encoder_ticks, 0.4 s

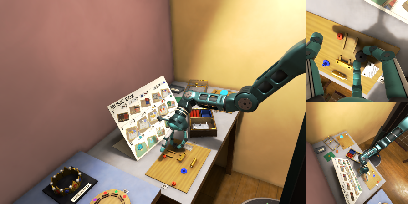R joints 50 29 57 58 -79 91, 492 -277 38, 27 16 -95, -82 -48 -31, 73, tips 0 -87 151, 21 12 155, -20 12 154. Torso joints 763. Base. Camera 727 496 734, -17 -86 -48, -96 25 -10
2616,2376,2694,2712,1144,3086,73,0,-87,151,21,12,155,-20,12,154,763,0,0,2048

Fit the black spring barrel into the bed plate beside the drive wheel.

2617,2366,2785,2702,1099,3155,70,0,-87,151,18,10,155,-17,11,154,763,0,0,2048
